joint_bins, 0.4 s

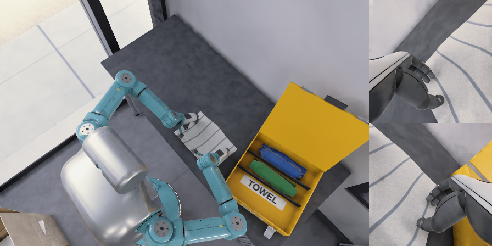R joints 71 36 -85 112 28 -79 79, 509 -114 25, 0 0 -100, 100 2 0, 42, tips 15 18 125, 21 75 125, 4 75 125. L joints 90 36 -107 112 34 -69 91, 511 120 25, 0 0 -100, -100 4 0, 42, tips 15 -18 124, 21 -75 125, 4 -75 125. Torso joints 264. Base. Camera 191 -317 1339, 21 33 -92, 78 -62 -4

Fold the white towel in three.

126 128 127 126 126 130 128 111 128 128 128 128 128 128 128 128 128 126 127 127 126 126 128 128 111 128 128 128 128 128 128 128 128 128 128 128 128 128
